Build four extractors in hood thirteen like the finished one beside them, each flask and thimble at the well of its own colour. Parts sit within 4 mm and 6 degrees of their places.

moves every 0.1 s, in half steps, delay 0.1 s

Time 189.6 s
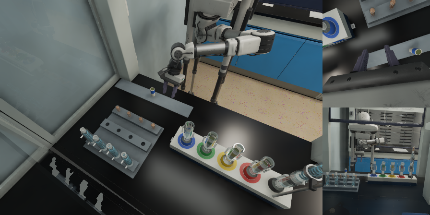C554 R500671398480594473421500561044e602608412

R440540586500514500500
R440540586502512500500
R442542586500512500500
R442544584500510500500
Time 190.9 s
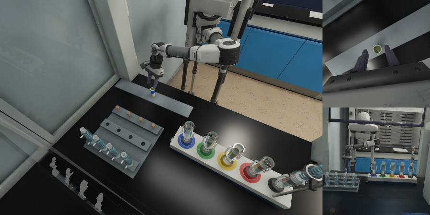C554 R478689431476594476430500571044e568612402

R500540500
R500546500
R500542500
R500532500
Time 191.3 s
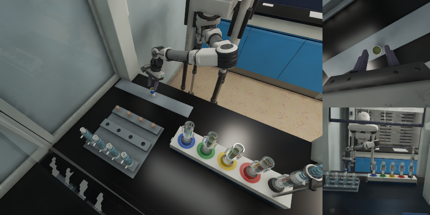C554 R478698431476594476430500571044e566617400

R500516500
hold
hold
R500500500500500500482
hold
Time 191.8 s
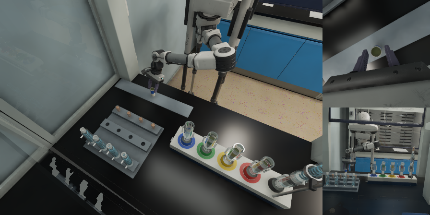C554 R478701432476594476430500571044e565618400

hold
hold
hold
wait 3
R500488500
